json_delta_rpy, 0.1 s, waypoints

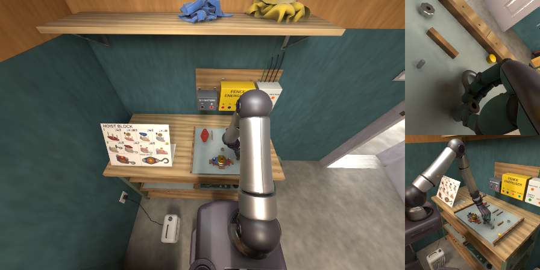R 494 -83 66, -6 2 -100, 13 -99 -3, 11, tips 15 34 123, 24 56 124, 6 63 126, -10 43 56, -22 42 51. Base. Camera 19 156 864, 63 2 -78, 3 -100 0

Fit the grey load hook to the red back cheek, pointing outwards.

{"arm": {"position": {"x": 0.6, "y": 0.3, "z": 8.0}, "rotation": {"roll": -6.0, "pitch": -0.7, "yaw": -3.5}, "grip": 0.00, "thumb": {"thumb_x": 1.1, "thumb_y": 14.5, "thumb_z": -4.8}, "index": {"index_x": -1.3, "index_y": -4.5, "index_z": -2.0}, "middle": {"middle_x": -0.2, "middle_y": -14.0, "middle_z": -7.0}, "ring": {"ring_x": -0.1, "ring_y": 0.3, "ring_z": -0.1}, "little": {"little_x": 0.5, "little_y": -0.4, "little_z": 0.3}}, "base": {"forward": 0.0, "left": 0.1, "turn_left": 0.0}}
